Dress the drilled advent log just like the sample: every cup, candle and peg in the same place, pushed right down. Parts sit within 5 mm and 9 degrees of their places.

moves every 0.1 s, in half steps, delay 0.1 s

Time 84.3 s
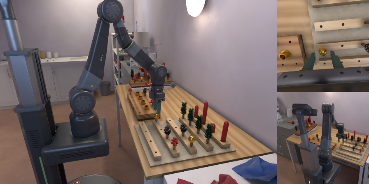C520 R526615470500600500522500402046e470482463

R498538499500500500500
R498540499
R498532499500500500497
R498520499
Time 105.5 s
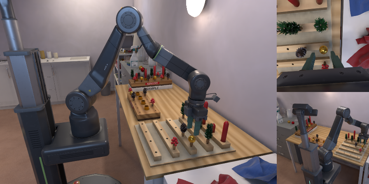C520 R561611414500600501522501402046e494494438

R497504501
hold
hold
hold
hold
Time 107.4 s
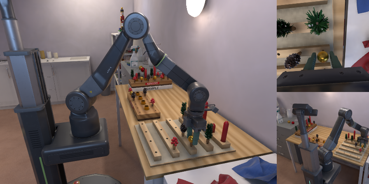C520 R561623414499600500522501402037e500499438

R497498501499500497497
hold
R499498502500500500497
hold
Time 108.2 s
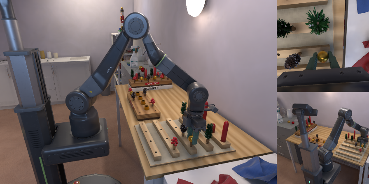C520 R561622414500600500522500402032e499498438

R498448499
R497434501
R496420503
R493412510
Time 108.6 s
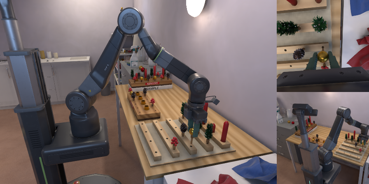C520 R560608414500600500522500402032e492492439

R479418537
R463432564
R451458585
R445482596
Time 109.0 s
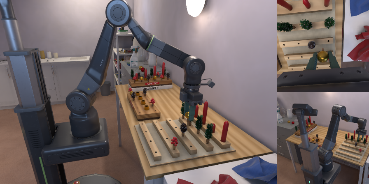C520 R554594426500600500522500402032e479484444

R444498599
R444504599
R444506599
R444508599
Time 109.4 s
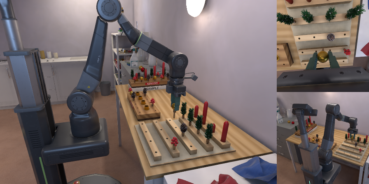C520 R542595447500600500522500402032e468480452

R443508597
R443508597
R444508597
R444508597
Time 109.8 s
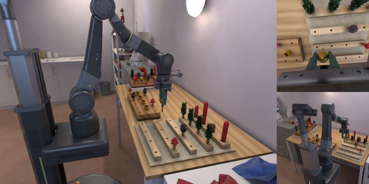C520 R530597468500600500522499402032e461478458

R444510597
R444510597
R444508597
R445508600
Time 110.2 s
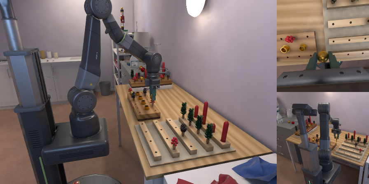C520 R518599489500600499522499402032e455477464

R444508599
R444510597
R444508597
R447510597
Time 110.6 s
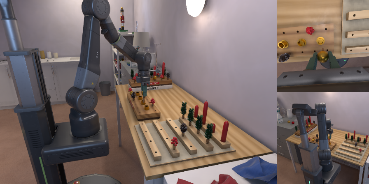C520 R506601510500600499522499402032e452478472

R451514589
R458520580
R467532562
R478538545
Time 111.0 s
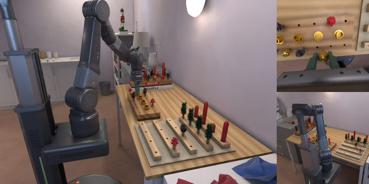C520 R497606527500600499522499402032e451481481

R487536522
R494528508
R497514501
hold
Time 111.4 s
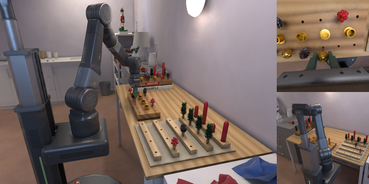C520 R495612531500600500522500402032e453483487

hold
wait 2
R502498496
hold
R502500496
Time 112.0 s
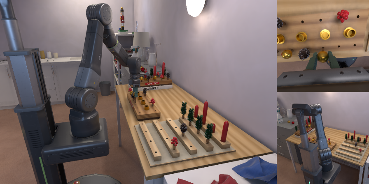C520 R495612530500600500522500402032e453483487

hold
hold
hold
R498504499
R498510499
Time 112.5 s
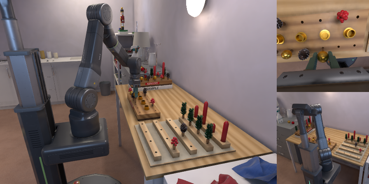C520 R496612530500600500522500402032e453484487

R498518499
R499522497
R499528497
R499534497
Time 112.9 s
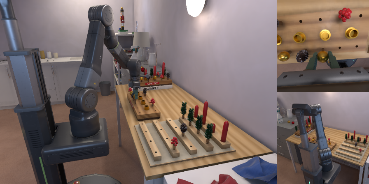C520 R495617530500600500522500402032e455485490

R499532497
R499524497
R499512497
hold
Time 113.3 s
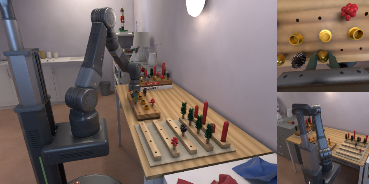C520 R495622530500600500522500402032e456487493

hold
R499500497500500500514
hold
R499498497
hold
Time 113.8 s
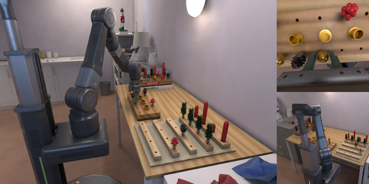C520 R495622530500600500522500402046e456487493

R500498500
hold
hold
hold
R499484497
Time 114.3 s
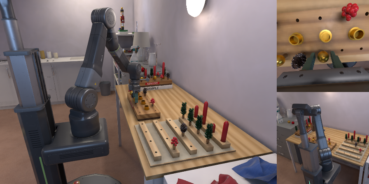C520 R495622530500600500522500402046e456487493

R499466497
R500448496
R502438492
R510434471
